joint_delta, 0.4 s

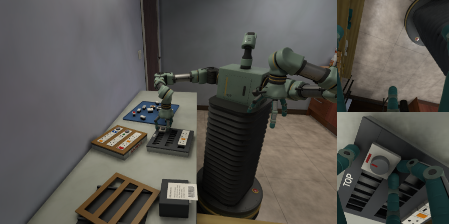R joints 84 50 -89 110 -130 109 84, 467 -254 56, 0 -2 -100, -52 86 -2, 45, tips 0 -61 147, 12 8 146, -13 9 146. L joints 117 58 -82 121 -114 139 -74, 356 279 295, 0 0 -100, 0 -100 0, 142, tips 0 82 147, 71 -41 147, -71 -41 147. Torso joints 324. Base. Camera 1161 496 658, -62 -65 -43, -72 70 -1

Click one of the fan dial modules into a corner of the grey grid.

R500500500499500500499493t500502500i498495500m502496501 L500499500500500500500500
